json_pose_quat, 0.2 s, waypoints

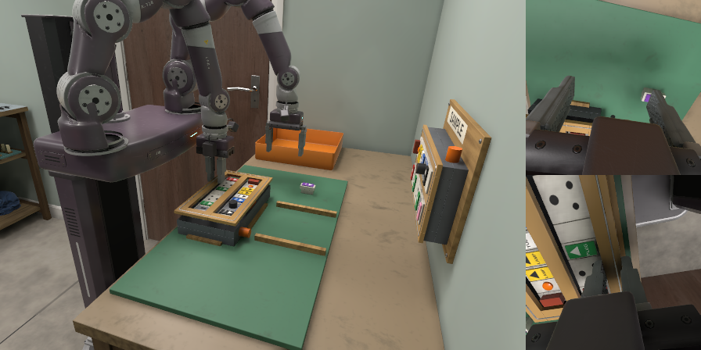R 226 56 84, 0 -1 -100, -100 0 0, 22. L 376 246 128, 0 0 -100, 100 0 0, 94. Base. Camera 630 -747 481, -28 87 -40, 95 32 3
{"right": {"position": [0.226, 0.056, 0.084], "rotation": [0.004, 0.706, -0.708, 0.002], "gripper": 0.022}, "left": {"position": [0.376, 0.246, 0.128], "rotation": [0.001, -0.707, -0.707, 0.000], "gripper": 0.094}, "base": [0.000, 0.000, 0.000]}

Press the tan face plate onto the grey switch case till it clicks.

{"right": {"position": [0.226, 0.057, 0.079], "rotation": [0.003, 0.706, -0.708, 0.003], "gripper": 0.000}, "left": {"position": [0.377, 0.246, 0.128], "rotation": [0.001, -0.707, -0.707, -0.001]}}
